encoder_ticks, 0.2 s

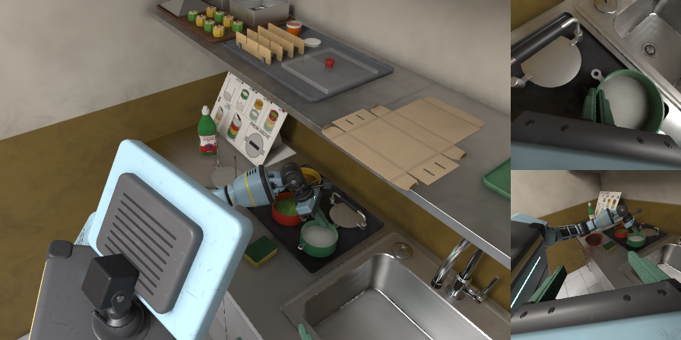R joints 83 36 -21 130 -74 72 -5, 360 -64 319, 2 95 -32, 100 -1 3, 110. L joints 80 47 -33 69 -107 76 -27, 669 413 51, 49 -32 -81, -55 -83 0, 3. Torso joints 430. Base. Camera 249 -407 1037, 17 74 -65, 98 -22 0
2992,2452,1809,3524,1210,2866,1994,110,2957,2579,1676,2838,826,2915,1736,3,430,0,0,2048

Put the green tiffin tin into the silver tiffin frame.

2991,2453,1810,3525,1211,2866,1994,110,2985,2587,1676,2850,828,2945,1757,0,431,0,0,2048
